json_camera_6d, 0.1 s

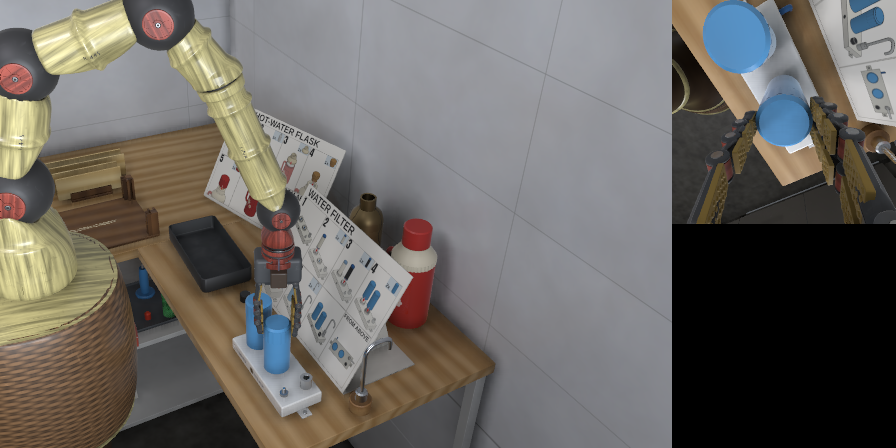R -122 206 1510, -5 84 54, 99 -2 12, 56. Camera 1156, 5 -84 -55
{"arm": {"position": [-0.122, 0.206, 1.510], "rotation": [-0.111, -0.545, 0.831, 0.992, -0.017, 0.122], "gripper": 0.056}}

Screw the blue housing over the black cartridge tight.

{"arm": {"position": [-0.124, 0.205, 1.512], "rotation": [0.368, -0.493, 0.789, 0.928, 0.249, -0.277], "gripper": 0.044}}
